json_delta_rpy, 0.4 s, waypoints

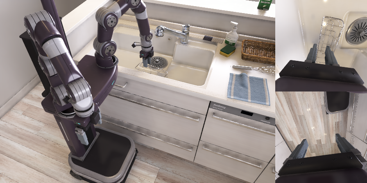R 265 -316 1051, 0 0 -100, 0 100 0, 94. L 214 431 819, 0 2 -100, 20 98 2, 30. Base. Camera 657 -720 1781, -29 65 -71, 92 38 -4

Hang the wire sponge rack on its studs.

{"right": {"position": {"x": 0.2, "y": 0.2, "z": 0.0}, "rotation": {"roll": 0.1, "pitch": 0.0, "yaw": 0.0}}, "left": {"position": {"x": 13.8, "y": -11.5, "z": -6.3}, "rotation": {"roll": -0.6, "pitch": -0.1, "yaw": -0.4}}}
